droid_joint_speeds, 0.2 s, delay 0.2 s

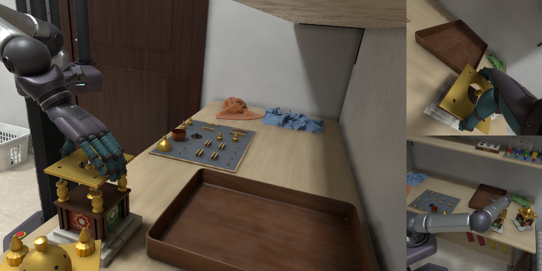R joints 41 72 66 73 -50 40 -25, 696 0 174, 0 -1 -100, 76 65 -1, 96, tips 16 -18 119, 20 118 116, 4 114 122, -13 115 117, -28 107 101. Torso joints 734. Camera 1263 -113 472, -77 52 -37, 53 84 8

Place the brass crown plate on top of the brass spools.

[0.00, 0.01, -0.01, 0.00, 0.00, -0.01, 0.00, 0.00, -0.005, 0.002, -0.004, 0.000, 0.000, 0.000, 0.000, 0.000, 0.000, 0.000, 0.000, 0.000, 0.000, 0.000, 0.000, 0.000]
